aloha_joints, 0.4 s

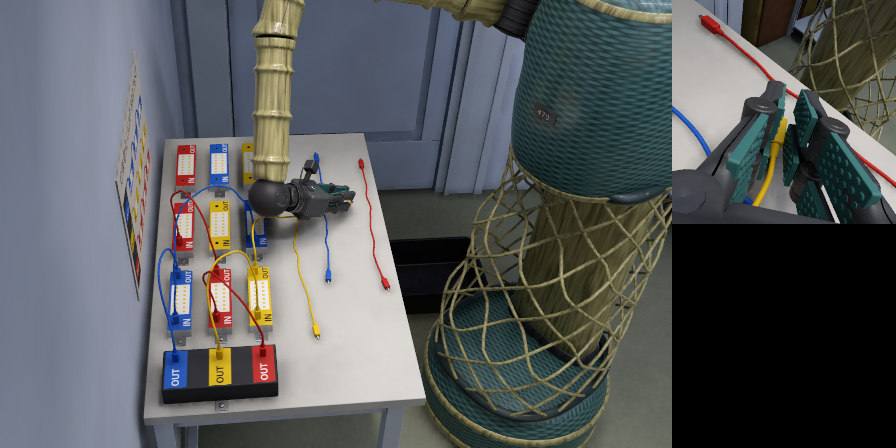R joints 107 29 29 98 -32 -89 28, 527 -250 45, -89 -4 -46, -4 100 0, 11. Torso joints 714. Camera 1385 810 1219, -46 -58 -68, -81 59 4
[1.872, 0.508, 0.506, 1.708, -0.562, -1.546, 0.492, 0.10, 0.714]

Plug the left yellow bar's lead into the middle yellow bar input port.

[2.048, 0.558, 0.508, 1.844, -0.730, -1.390, 0.516, 0.00, 0.714]
